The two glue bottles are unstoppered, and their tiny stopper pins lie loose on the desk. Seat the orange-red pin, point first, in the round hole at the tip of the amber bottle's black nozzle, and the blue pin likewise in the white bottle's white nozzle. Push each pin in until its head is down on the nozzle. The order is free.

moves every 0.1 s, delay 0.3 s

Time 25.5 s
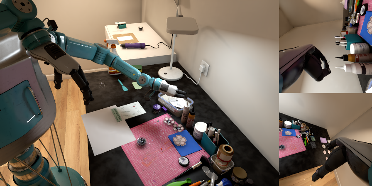C537 R455578356500600500586500450096t515488623i521606624m504606625e400535303 L557645435589545510466549580000t517462606i519447607m506456569e448611484

L496499500486496503500
L497500500488497502500
L498500499491497502500
L498500500494498501500
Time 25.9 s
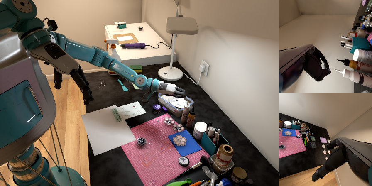C537 R455578356500600500586500450096t515488623i521606624m504606625e400534303 L555645435586551505458565563000t517462606i519447607m506456569e445614484

L499500500
hold
hold
hold
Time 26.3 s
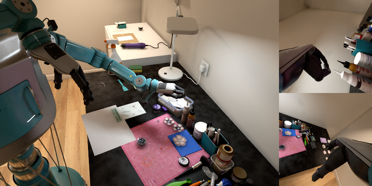C537 R455578356500600500586500450096t515488623i521606624m504606625e400535303 L554645434584554502454571554000t517462606i519447607m506456569e443616483

L501500500503501500500
L502500500507502499500
L503500500511503498500
L504500501514504497500
L505499501516505496500
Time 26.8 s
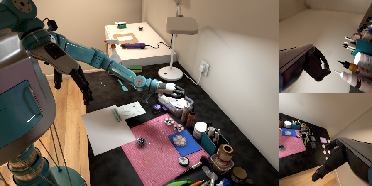C537 R455578356500600500586500450096t515488623i521606624m504606625e400535303 L554645434584553502454570555000t517462606i519447607m506456569e443616483

L505500501517505496500
L504501500518505496500
L505500501517505496500
L505500501517505496500
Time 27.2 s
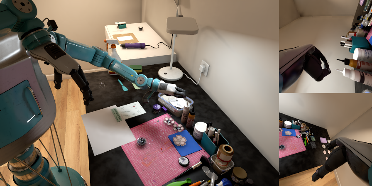C537 R455578356500600500586500450096t515488623i521606624m504606625e400535303 L556645435587549507461560570000t517462606i519447607m506456569e445614483

L505500501517505496500
L504501501517505497500
L505500501517505496500
L505500501517505496500
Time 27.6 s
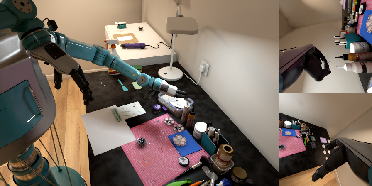C537 R455578356500600500586500450096t515488623i521606624m504606625e400535303 L558644435590541512469542585000t517462606i519447607m506456569e447612483

L505500501517505496500
L504501501517505497500
L504500501516505497500
L504502501514504497500
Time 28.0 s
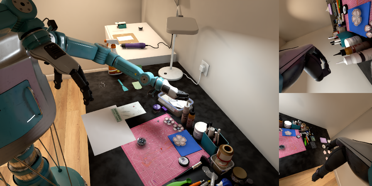C537 R455578356500600500586500450096t515488623i521606624m504606625e400535303 L560644436594532515478521595000t517462606i519447607m506456569e450610483

L504503501511503497500
L503506500508503498500
L503507501505502499500
L502505501503501500500
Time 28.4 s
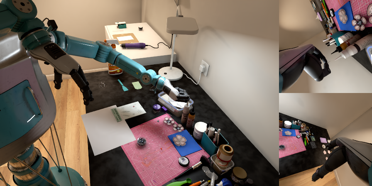C537 R455578356500600500586500450096t515488623i521606624m504606625e400535303 L562644436596524515485499599000t517462606i519447607m506456569e452607482

hold
hold
hold
L500501500
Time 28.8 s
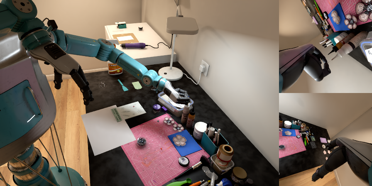C537 R455578356500600500586500450096t515488623i521606624m504606625e400535303 L563647436597521514488491599000t517462606i519447607m506456569e455604481

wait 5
L500501500499500501500
hold
hold
L500500500
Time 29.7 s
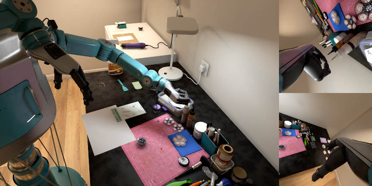C537 R455578356500600500586500450096t515488623i521606624m504606625e400535303 L563647436597521514488491599000t517462606i519447607m506456569e455604481

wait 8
L500500500499500501500
hold
hold
hold
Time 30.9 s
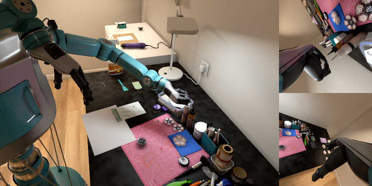C537 R455578356500600500586500450096t515488623i521606624m504606625e400535303 L563647436597522514488492599000t517462606i519447607m506456569e455604481

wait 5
L500501500
hold
L500501499
L500501500
L500501500
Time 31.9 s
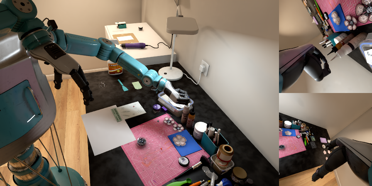C537 R455578356500600500586500450096t515488623i521606624m504606625e400535303 L563647436596523514488492599000t517462606i519447607m506456569e455603481

hold
hold
hold
hold
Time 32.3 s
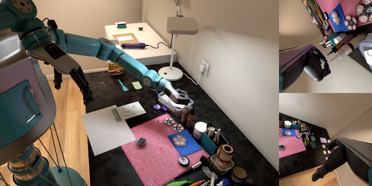C537 R455578356500600500586500450096t515488623i521606624m504606625e400535303 L563648436596523513488492599000t517462606i519447607m506456569e455603481

hold
hold
hold
L500499500
hold
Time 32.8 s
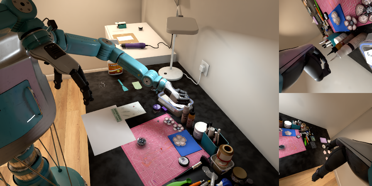C537 R455578356500600500586500450096t515488623i521606624m504606625e400535303 L563648436596523514488492599000t517462606i519447607m506456569e455603481

L500498501499500499500
L500499501
hold
hold
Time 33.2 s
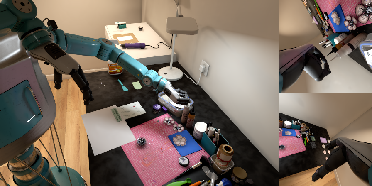C537 R455578356500600500586500450096t515488623i521606624m504606625e400535303 L563648436596523514488492599000t517462606i519447607m506456569e455603481

hold
hold
hold
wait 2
L500500500501500500500
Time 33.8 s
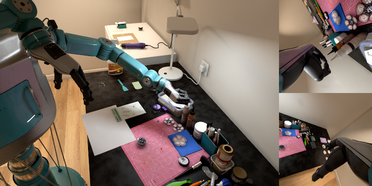C537 R455578356500600500586500450096t515488623i521606624m504606625e400535303 L563647436597522513488493599000t517462606i519447607m506456569e455603481

L500500499502500501500
L500500499502500501500
hold
hold
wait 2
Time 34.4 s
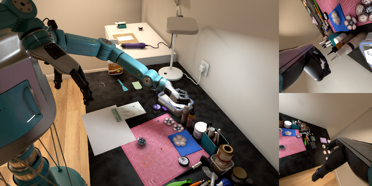C537 R455578356500600500586500450096t515488623i521606624m504606625e400535303 L563647436596523514488491599000t517462606i519447607m506456569e455603481

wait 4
L500501500
hold
hold
L500501500
hold
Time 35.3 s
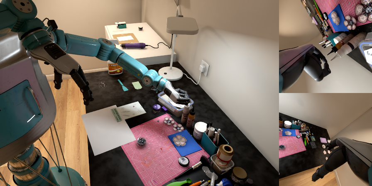C537 R455578356500600500586500450096t515488623i521606624m504606625e400535303 L563647436596523514488491599000t517462606i519447607m506456569e455604481

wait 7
L500501500
hold
hold
hold
hold
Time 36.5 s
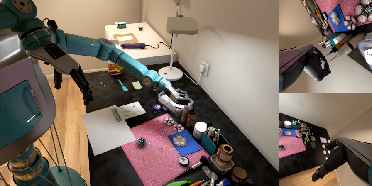C537 R455578356500600500586500450096t515488623i521606624m504606625e400535303 L563648436596523514488491599000t517462606i519447607m506456569e455604481

L500501500
hold
hold
hold
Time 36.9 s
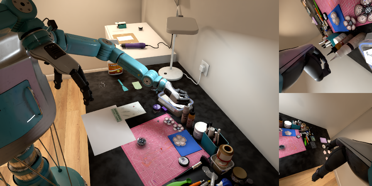C537 R455578356500600500586500450096t515488623i521606624m504606625e400535303 L563648436596523514488491599000t517462606i519447607m506456569e455604481

hold
L500499500
L500499500499500501500
hold
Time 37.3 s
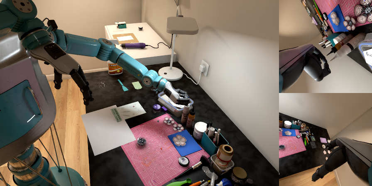C537 R455578356500600500586500450096t515488623i521606624m504606625e400535303 L563648436596523514488491599000t517462606i519447607m506456569e455604481

L500499500499500501500
hold
hold
hold
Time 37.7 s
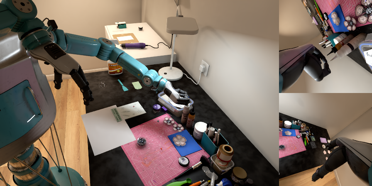C537 R455578356500600500586500450096t515488623i521606624m504606625e400535303 L563648436596524514488492599000t517462606i519447607m506456569e455603481

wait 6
L500501500
hold
hold
hold
hold
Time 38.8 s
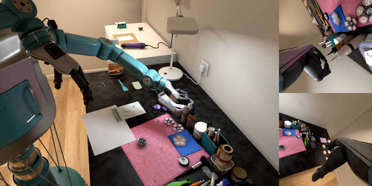C537 R455578356500600500586500450096t515488623i521606624m504606625e400535303 L563648436596525514488492599000t517462606i519447607m506456569e456603481

hold
hold
hold
hold
hold
L500501500
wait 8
L500501500
L500503500
L500504500
L500505500
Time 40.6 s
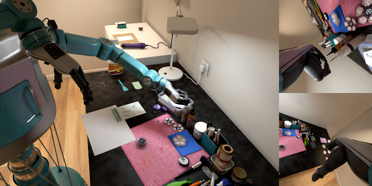C537 R455578356500600500586500450096t515488623i521606624m504606625e400535303 L563648436596525514488492599000t517462606i519447607m506456569e456603481

L500505500501500499500
L500504500
hold
hold
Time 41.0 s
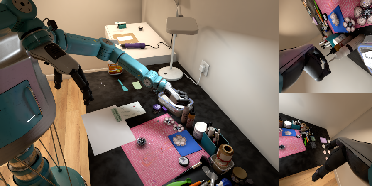C537 R455578356500600500586500450096t515488623i521606624m504606625e400535303 L563650436596525514488492599000t517462606i519447607m506456569e456603481

L500500500
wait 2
Lt501499500i500501500m500500499
Lt500501500i500501500m500500499
Li500499500m500500501
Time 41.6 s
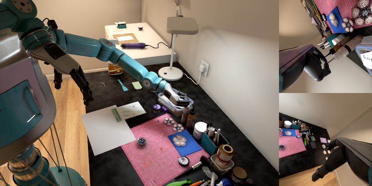C537 R455578356500600500586500450096t515488623i521606624m504606625e400535303 L563651436596524514488491599000t517462606i519447607m506456569e456604480

Lt500502500i500498500m500500501
Lt500503500i500496500
Lt500504500i499493500m500500502
Lt500503500i499494500
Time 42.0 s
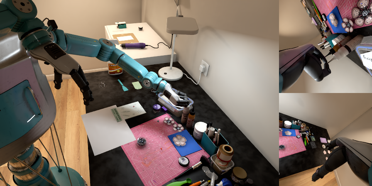C537 R455578356500600500586500450096t515488623i521606624m504606625e400535303 L563651436596524514488491599000t518463606i519447608m506456569e456604480

Lm500500502
Lm500500502
Lm500500502
L500497500m500500502
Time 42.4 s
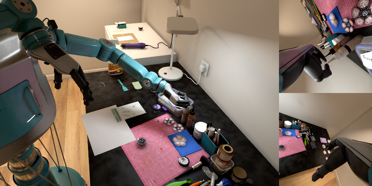C537 R455578356500600500586500450096t515488623i521606624m504606625e400535303 L563651436596524514488491599003t518467606i518440608m506456571e456604480

L500492500
L500489502
L501490506
L502493509
L502497509
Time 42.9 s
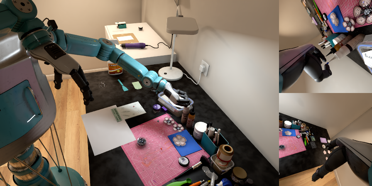C537 R455578356500600500586500450096t515488623i521606624m504606625e400535303 L563649436596524514488491599004t518467606i518439608m506457574e456603481

L501500507
hold
hold
L500500500
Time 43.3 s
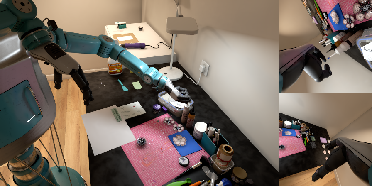C537 R455578356500600500586500450096t515488623i521606624m504606625e400535303 L564646439596524514488491599004t518467606i518439608m506457574e456600482

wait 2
L500501500
L501502501
L501503501
L500503500
L500503500
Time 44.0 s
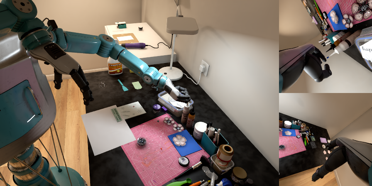C537 R455578356500600500586500450096t515488623i521606624m504606625e400535303 L564647440596524514488491599004t518467606i518439608m506457574e456599483

L500502500
L500503500
L500503500
L500503500
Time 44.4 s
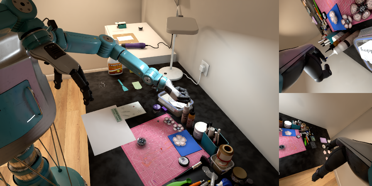C537 R455578356500600500586500450096t515488623i521606624m504606625e400535303 L564648440596524514488492599004t518467606i518439608m506457574e457599482

L500500500
hold
Li500499500
hold
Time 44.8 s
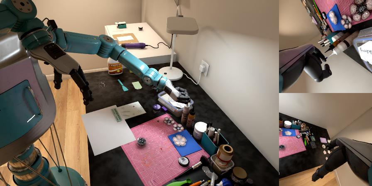C537 R455578356500600500586500450096t515488623i521606624m504606625e400535303 L564648440596523514488492599004t518467606i518439608m507457574e457600482

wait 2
L500500500
L500499500
L500498500
L500497500i500501500
